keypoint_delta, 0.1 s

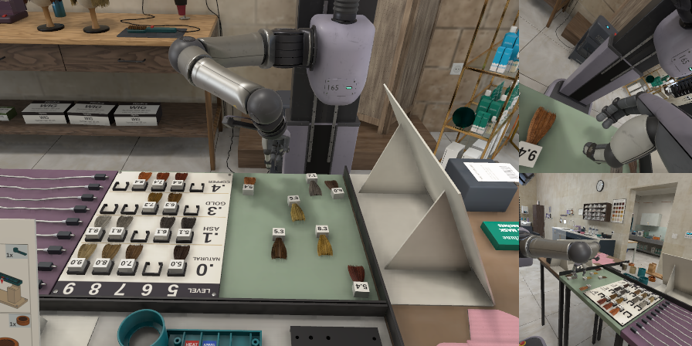R 39 499 756, -3 100 -7, 42 7 90, 31, tips 13 18 104, 20 61 105, 5 61 106, -8 34 56. Base. Camera 1433, 1 58 82, 100 -1 0

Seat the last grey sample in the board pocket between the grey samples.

R576517516526498485488501503t500500500i500501500m500500500r500500500 B500500500
